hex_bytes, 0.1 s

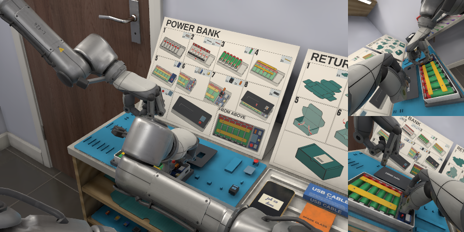R 2 572 690, -2 97 24, 62 -18 76, 3, tips 17 37 123, 19 64 124, 7 48 70, -11 46 62. L -61 522 787, 24 97 -9, -90 26 34, 0, tips 22 -47 87, 19 -51 134, 6 -47 80, -11 -43 72. Base. Camera 604, 0 53 85, 100 0 0

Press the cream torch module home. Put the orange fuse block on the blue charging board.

800800800800800800F1380080080080080D808800800800800800800800800800800800800FFF800800800800800800800800800800800800800800800
